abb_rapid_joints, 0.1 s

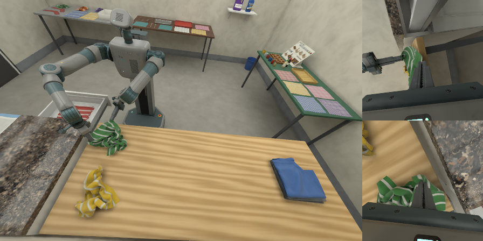R joints 95 18 -107 68 -80 77 -97, 736 -122 877, 0 0 -100, -57 -82 0, 3. L joints 81 -16 -139 120 12 -116 54, 489 -95 808, 93 -16 -33, -32 6 -94, 3. Torso joints 666. Base. Camera 1176 465 1752, -63 3 -77, -9 99 11
T_ROB_R: MoveAbsJ [94.8,18.4,-106.8,68.2,-80.2,77.2,-97.3], vmax, fine, tool0;
T_ROB_R: g_MoveTo 2.8;
T_ROB_L: MoveAbsJ [81.3,-15.5,-139.1,120.3,12.4,-115.6,53.9], vmax, fine, tool0;
T_ROB_L: g_MoveTo 3.1;
Set_torso [665.7];
Set_base [0.0,0.0,0.0];

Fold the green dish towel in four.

T_ROB_R: g_MoveTo 5.4;
T_ROB_L: MoveAbsJ [80.2,-15.7,-140.0,119.6,11.5,-115.9,54.4], vmax, fine, tool0;
T_ROB_L: g_MoveTo 0.0;
Set_base [-0.1,-0.2,0.0];
